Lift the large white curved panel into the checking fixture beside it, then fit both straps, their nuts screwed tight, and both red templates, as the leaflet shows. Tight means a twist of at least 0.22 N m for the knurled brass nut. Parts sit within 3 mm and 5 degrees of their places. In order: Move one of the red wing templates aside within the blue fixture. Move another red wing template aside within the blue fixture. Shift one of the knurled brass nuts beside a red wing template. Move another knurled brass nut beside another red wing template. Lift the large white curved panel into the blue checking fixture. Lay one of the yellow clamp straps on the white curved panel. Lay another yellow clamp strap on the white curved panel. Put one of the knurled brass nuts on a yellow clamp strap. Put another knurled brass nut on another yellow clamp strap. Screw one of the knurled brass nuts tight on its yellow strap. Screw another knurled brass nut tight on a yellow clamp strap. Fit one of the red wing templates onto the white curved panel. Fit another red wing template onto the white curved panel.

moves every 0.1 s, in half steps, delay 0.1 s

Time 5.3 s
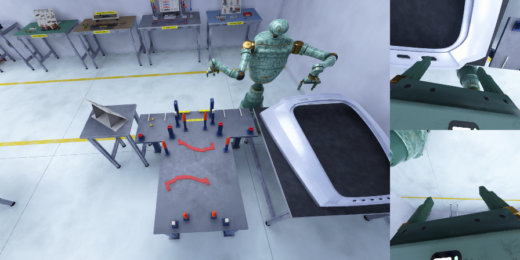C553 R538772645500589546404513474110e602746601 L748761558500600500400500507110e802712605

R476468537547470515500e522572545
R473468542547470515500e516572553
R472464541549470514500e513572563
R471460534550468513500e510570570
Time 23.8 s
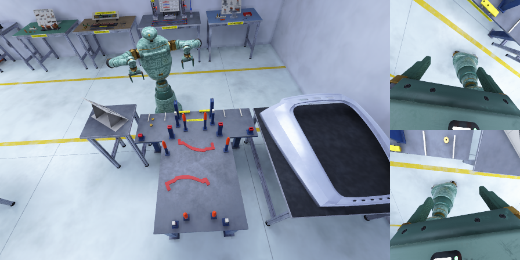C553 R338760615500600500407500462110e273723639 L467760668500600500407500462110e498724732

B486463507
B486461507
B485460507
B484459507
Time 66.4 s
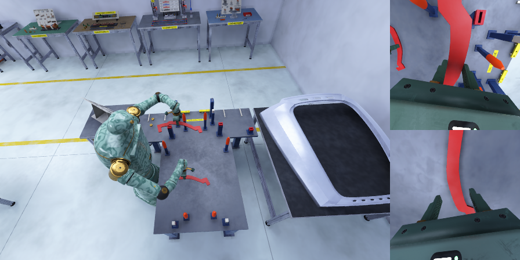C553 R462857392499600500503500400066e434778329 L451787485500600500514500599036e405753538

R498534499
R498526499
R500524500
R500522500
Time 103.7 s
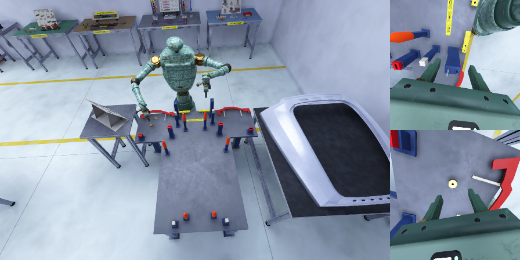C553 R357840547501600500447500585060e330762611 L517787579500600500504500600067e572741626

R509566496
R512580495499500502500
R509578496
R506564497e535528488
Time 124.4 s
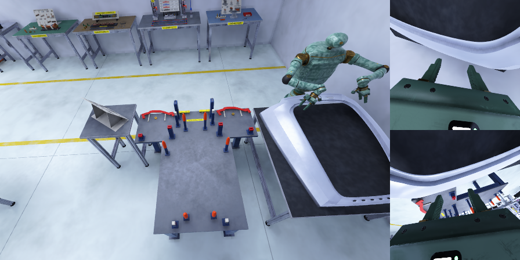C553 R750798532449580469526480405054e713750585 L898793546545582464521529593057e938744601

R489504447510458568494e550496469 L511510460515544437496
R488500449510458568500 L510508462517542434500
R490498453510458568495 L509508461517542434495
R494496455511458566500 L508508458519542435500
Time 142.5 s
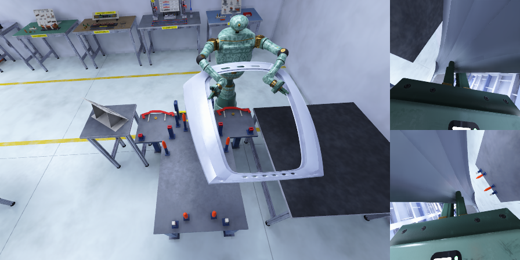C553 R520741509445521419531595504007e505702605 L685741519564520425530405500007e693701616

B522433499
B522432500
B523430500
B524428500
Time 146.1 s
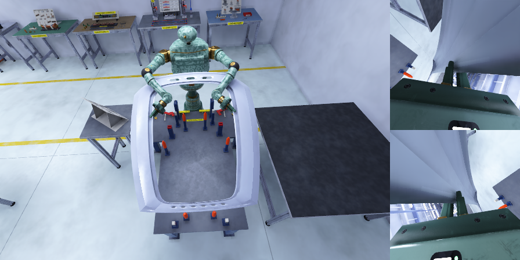C553 R405743464444525421532595508008e388701558 L569743473563524426531405497009e575701569

R502540492485498503500 L505540491484504496500
R501548494 L505548491486504497500
R500548496487498502500 L507548492486504497500
R500546496487498502500 L506546494
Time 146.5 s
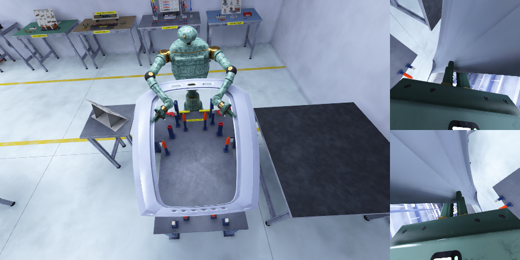C553 R406755460444522420531595505008e393709556 L570755469563520425531405500009e571709567

R500546496485498503500 L507544495485504498500
R500546496 L507544492483504497500
R500546496485498503500 L509546492
R500546493486498501500 L509546492486504497500
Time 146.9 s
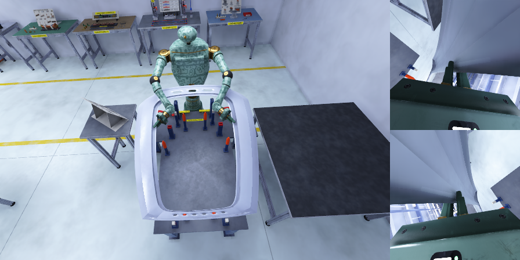C553 R407769457444520420531595502009e402719555 L571769465563518424531405503009e564719565

R499544495486498501500 L508544493486502497500
R497532498 L508532498486502497500
R495516501486498504500 L508516502
R495498504 L508496507487502495500
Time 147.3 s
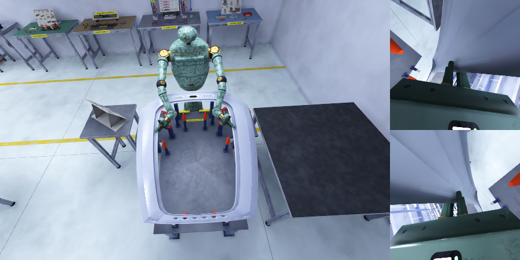C553 R408782454444520420532595500009e414731557 L572781462562517424531405504009e551731565

L507484508
hold
hold
hold
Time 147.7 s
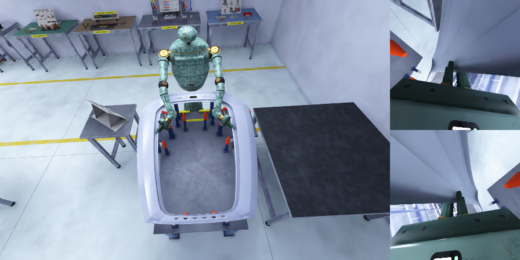C553 R408783454443520420532595501009e418734558 L572783462562518424531405503009e548734566

R493478508
Re484496496 L505476507e520498498
Le524504495
Re473500491 Le533500496
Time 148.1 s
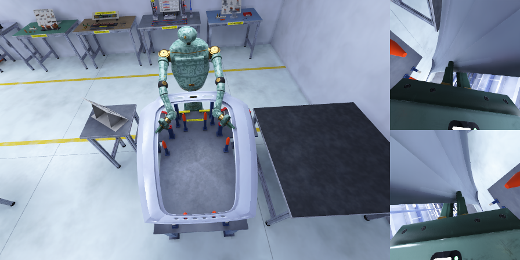C553 R408783455443520420532595501009e417733558 L572783462562517424531405503010e549734566

Re468502491 Le534500494
Re467504490 Le535502495
Re468506491 Le534506497
R493474505e466508492 Le536510498
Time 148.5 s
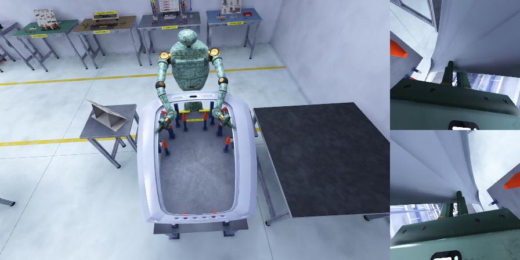C553 R408783455443521420532595502010e411733555 L572783462563518424531405503010e555734564

R493476505483496502500e466510492 Le538512499
Re466512492 Le538512499
Re465514493 Le538514499
R494476506e465516493 Le536516498
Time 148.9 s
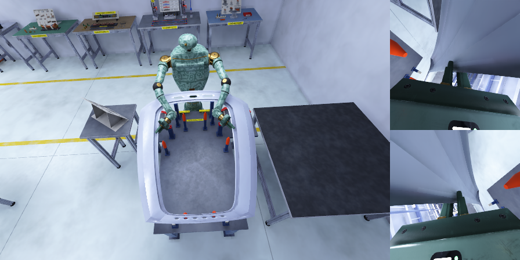C553 R408783454443520420532595502010e405735553 L572783462563518424531405503011e562736563

Re466516494 L507476508e535516499
Re469518494 Le532518500
R493476505e471518495 Le530520501
Re472520496 Le528520500
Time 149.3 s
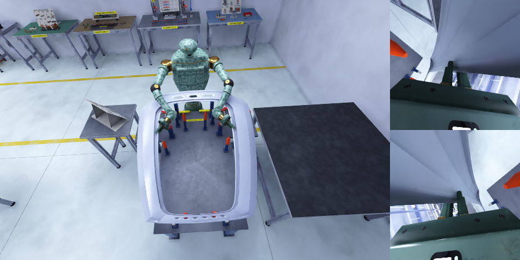C553 R408783454443520420531595502010e399738551 L572783462563518424530405503011e568739562

Re474518497 Le525518501
R494478506e477516496 Le522518501
Re479514497 L505476507e521516500
R493480508e480512498 L505478507e518514501
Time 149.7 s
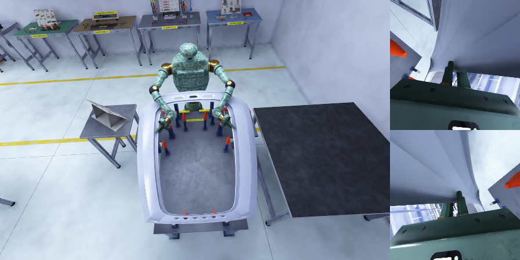C553 R408783454443519420531595500010e395741550 L572783462563516424530405505011e572743561

Re482510499 L505480507e515510502
Le512508500
R492482507 L504478509
hold
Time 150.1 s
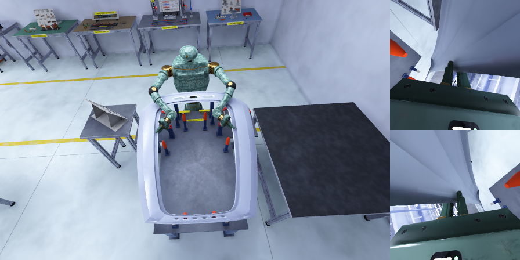C553 R408783454443518420531595499010e393744549 L572783462562516423531405505010e575745561

hold
hold
hold
hold
R492490507490498501500 L505486507
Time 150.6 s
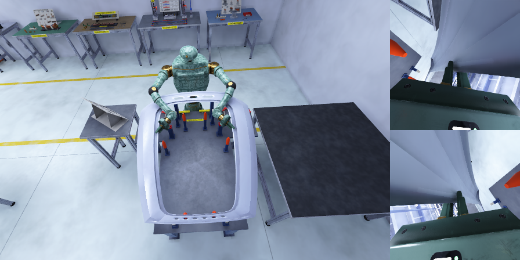C553 R408783454443518419531595499010e393744549 L572783462562516423531405505010e575745561

R492502507 L505496507
R493516505 L504512505
R493524505487498502500 L505522503
R493526505 L507526504485502498500
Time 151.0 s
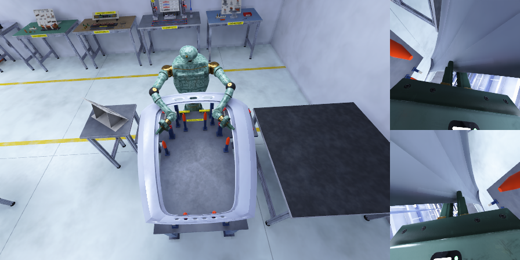C553 R408788454443519420532595500010e394746549 L572788462562517424530405504010e574747561

R493524505 L506524506
R492524507 L507524508486502497500
R492526507 L507524508
R492520507 L507516508
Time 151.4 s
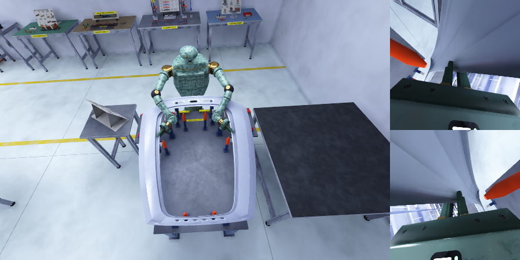C553 R408797454443518420532595499010e397752549 L572797461562515423531405506010e570753560

R493508505 L508506507
R492492507 L508492507
L507484508
hold
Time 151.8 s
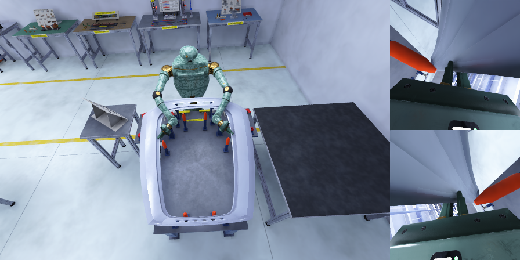C553 R408803453443519420532595500010e400755549 L572802461562516424531405505011e568756560

R492480507
R492482507485496503500 L507480508
R493486508483496502500 L507486508483504497500
R493492508480496502500 L508492509480504495500
R493500508478496501500 L508500509477504496500
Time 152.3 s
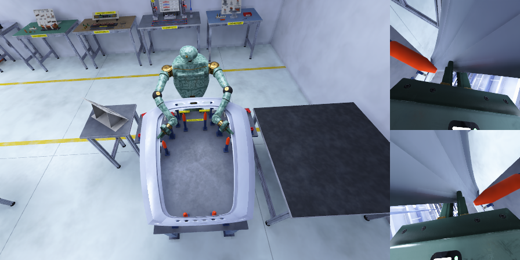C553 R408803454443518420532595499010e400756549 L572803461562516424531405505011e568757560

R493508508478496501500 L508504509477504496500
R492508507480496502500 L508508509
R492508507 L507508508486504497500
R492506507 L507508508
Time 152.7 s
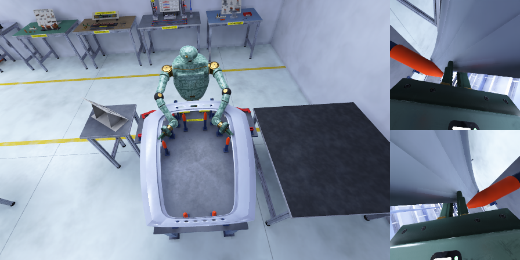C553 R408808454443512419532594492010e403761550 L572807462563509423530405513011e565762560

R492506507 L508506507
R491504504 L508502507
R491504504 L508502507
R491502504 L508502507
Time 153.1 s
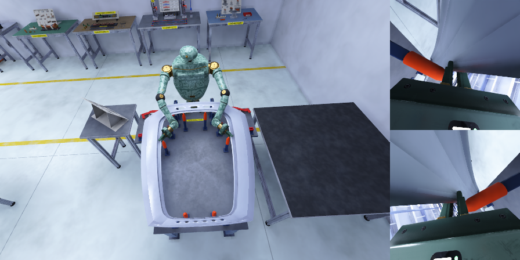C553 R408814454443514419533594494010e406765550 L572813461563511423530405511011e562766560

R491504504 L510504503
R491506499 L509504501
R490508497487496502500 L509508501
R490510494 L508510498
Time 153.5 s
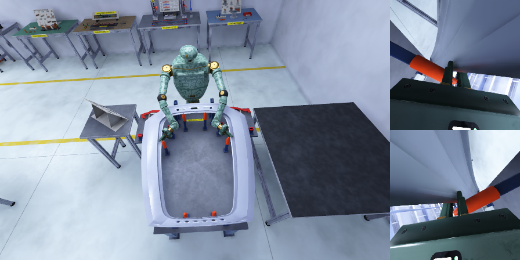C553 R408817455443512419532594491010e409768551 L572816463563509423530405513011e559769561

R491512492 L509512496
R490512490 L508512493
R491510488 L509510492
hold
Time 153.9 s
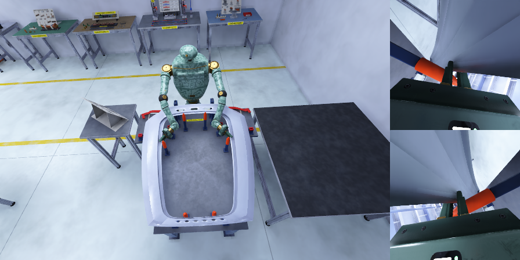C553 R408819456443511418532594490010e411771552 L572819463563507422529406515011e556772561

L513508494498500499500
L515502495
hold
hold
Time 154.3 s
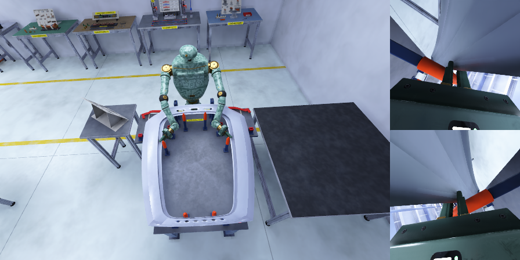C553 R408820456443510418532594490010e412772552 L571819463561508421530406514010e556772561

R489508487493498500522 L516510493496496500523
hold
hold
hold
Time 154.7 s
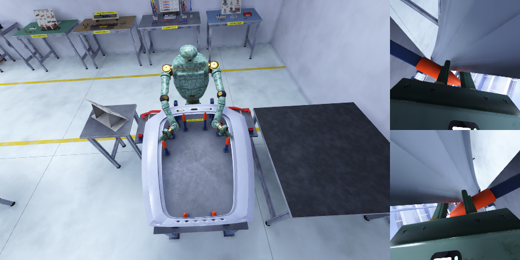C553 R408819455443509418532594488032e414773552 L572819463562507422529406515030e555773561

L511510497
hold
hold
R507514520 L492508518
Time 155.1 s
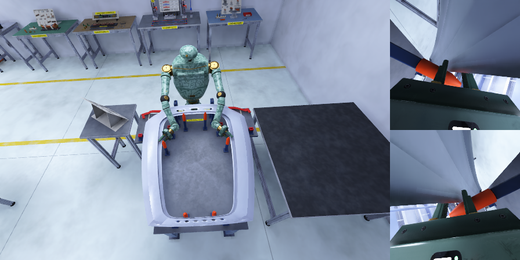C553 R408819454442508419531594487032e414773552 L572819462564507423529406516033e554773561

R522512542e454482496 L474506541
R533502556499494497500 L463498553e550482506
R529494558501500491500 L466490552498500508500e538484506
R515488550501510466500 L479490548498488531500e540482507
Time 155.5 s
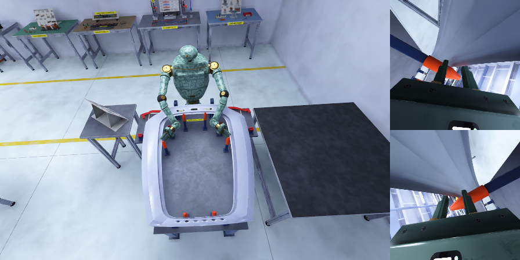C553 R412819462444508418533594487032e407770551 L567819470562507422530406516033e561771562

R501482542503518442500 L493492544498476556500
R494474538503522430500 L498488543498470568500
R495472541503524426500 L499486546499470571500
R495474548503524426500 L498484552498470572500
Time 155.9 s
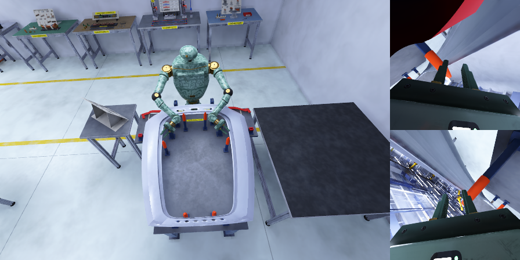C553 R412813470442531425565574481032e395764552 L565816479567531433560424525033e571767564

R496474555505526427509 L497482558497468570510
R495476569504536433500e444478521 L494478570499460566500e546484524
R493478584507546439518 L492474583501452563510
R494480598510552443500 L490470594501448558500
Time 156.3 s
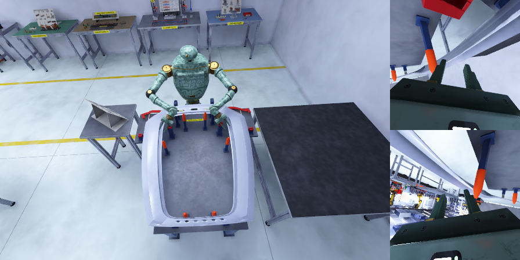C553 R411805481449560438586535464052e382759557 L565811491559562448580461545053e582764569

R496482608510556446510 L488468601502446557511
R496484615511556449500 L485466607505446556500
R497484618512556447504 L482464607505444556500e549456535
R499482615514558448500 L481464605507442552500
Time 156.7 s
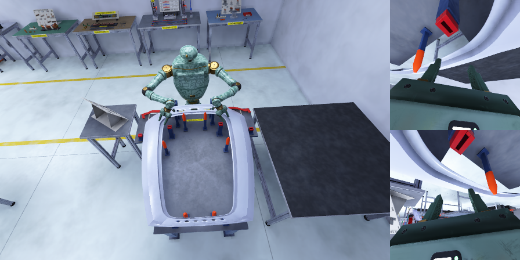C553 R410800503457581460574506433066e372755562 L563804512545584469567491573064e592760576

R503480612517560450500 L481464605511440550500
R506480607522560450500 L481464602512438548500
R509478602524558449500 L480462599513436546503
R510476600524558449500 L479462596514436545500
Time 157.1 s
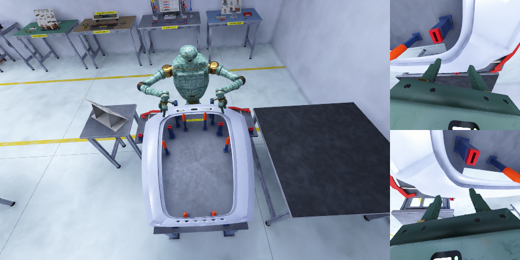C553 R410794524478596483539493408066e361746570 L560796532522597488531505595064e602750585

R510476591524554454500 L479464589513440542500
R507486560517534471500 L485476558509462528500
R506496526510514487500 L492492526506484513500
R504504509
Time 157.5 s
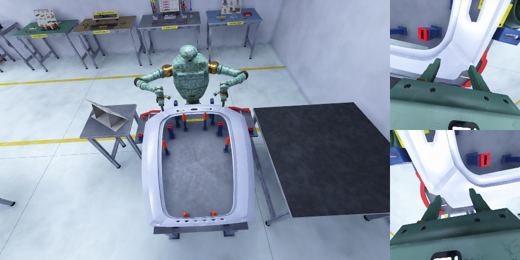C553 R411789538500600497509497400066e352742581 L557789547501600497496503600067e609744596

hold
hold
hold
hold
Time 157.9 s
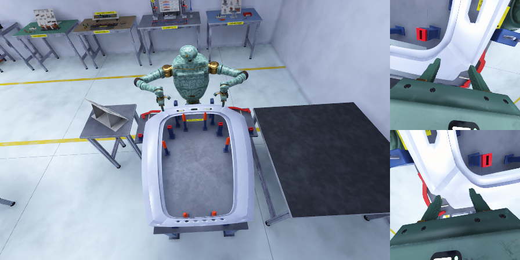C553 R411789538501600499508499400066e352742582 L556789547500600499495501600067e609744596

hold
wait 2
R499500502
hold
R499500502
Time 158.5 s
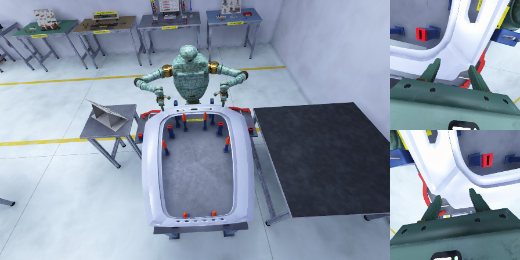C553 R411790538501600499508499400066e352742582 L556789547500600499496501600067e609744596

hold
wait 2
B496500500
B485501499
B471502499
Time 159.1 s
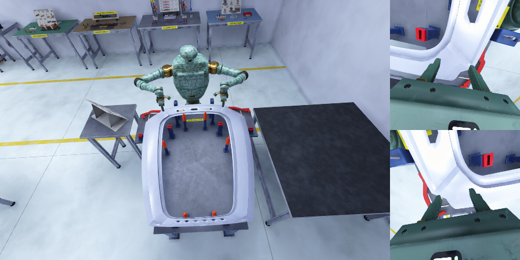C553 R411790539501600500508500400066e352743582 L556790547500600499496501600067e609744597

B457504498
B447504498
B442505498
B443505498
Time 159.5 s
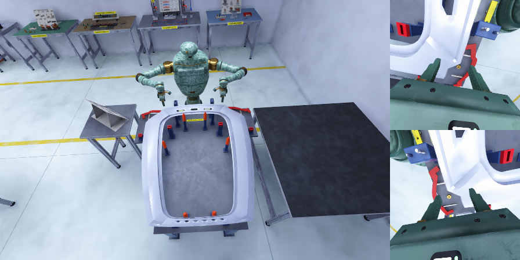C553 R411790559501600499508499400066e352742599 L556789567500600499496501600067e609744613

B449504498
B459503498
B473502499
B488501499
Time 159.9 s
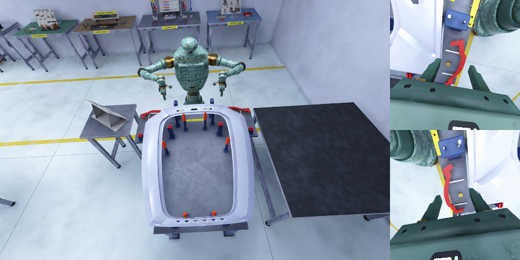C553 R411789580501600499507499400066e352743622 L556789586500600499497501600067e610744633

hold
hold
hold
R500498504
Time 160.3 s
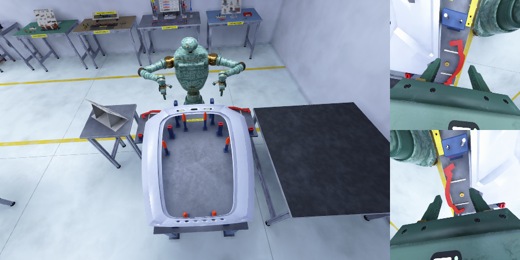C553 R411790580501600499507499400066e352743625 L556790587500600499497501600067e610744636

hold
hold
hold
hold
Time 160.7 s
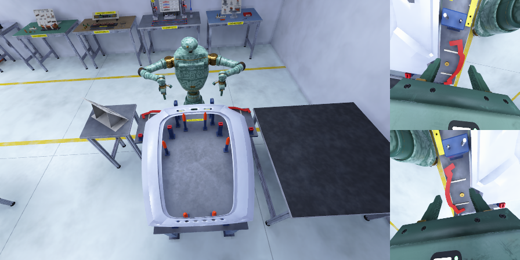C553 R411790580501600499507499400066e352743625 L556790587500600499497501600067e610744636

R507498504 L493500508
R543496518501504503500 L465508533509498501500
R582494531503508506500 L433516561519498499500
R601496537504508509500 L417526568522498499500
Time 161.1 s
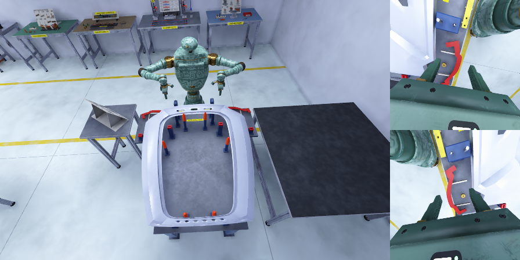C553 R416790583499600500505500400066e354742622 L551791592500600503496497600067e609744635

R602502540505508507500 L415534564520498498494
R594516540503508506500 L417548549
R586532540502506504495 L417560533502502497495
R577552539 L422574520498504496500
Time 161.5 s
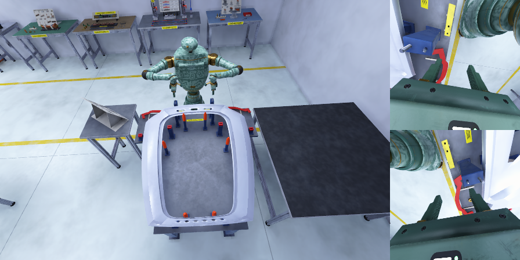C553 R437792591493600503499503400064e367739607 L534799604502599514495486599056e602746624

R566570538500500500496 L429582508497504498500
R556584535498500499500 L442592497493504500500
R548590530 L456598489492506502500
R536596518498502496500e530584496 L472604480488508505500e475588511
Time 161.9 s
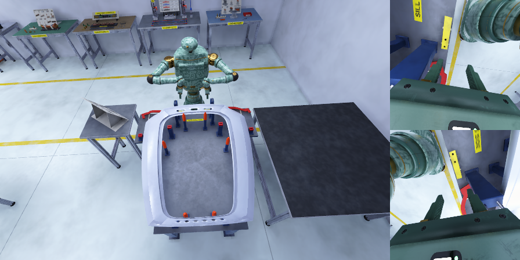C553 R450807599492600503498503400056e380746598 L520817605505599510498490599056e590757613

R525602505497502494500 L483608474487510506500
R511606493497502494500 L490612469487508506500
R501606482497502494500 L494604471487508506500
R493610475498502492500 L497568482491506504500
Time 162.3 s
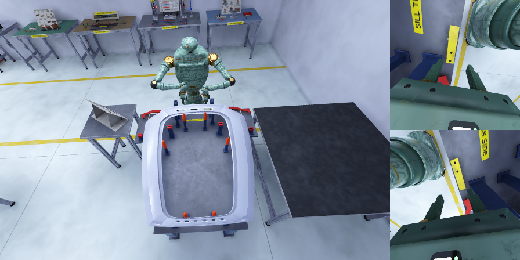C553 R455828599495600502496502400056e385763599 L517839599501600503504497600056e586774617

R490604473495502493500 L500526493
R491568483496502495500
R494526494
hold
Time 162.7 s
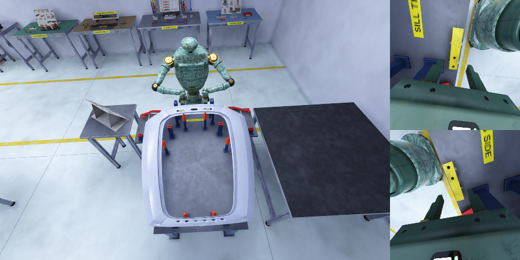C553 R454845595500600501495500400056e383776605 L516845598500600500506500600056e585779619

hold
hold
hold
R499532502500494500500 L491532499500492500500
